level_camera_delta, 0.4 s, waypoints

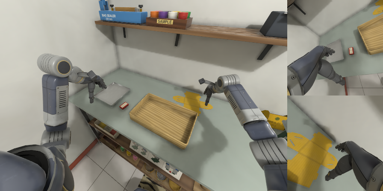R 423 486 523, 0 100 0, 38 0 93, 96, tips 15 -12 123, 21 105 124, 4 106 125, -13 106 122, -28 104 102. L -237 358 422, 0 100 0, -26 0 -97, 96, tips 15 12 123, 21 -106 124, 4 -106 125, -13 -107 122, -28 -104 102. Base. Camera 1371, 0 66 75, 100 0 0

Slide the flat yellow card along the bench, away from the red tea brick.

R506526510500500500498t500504501i500496501m500496500r500495500l500497502 L533547536500516500500 B500500500
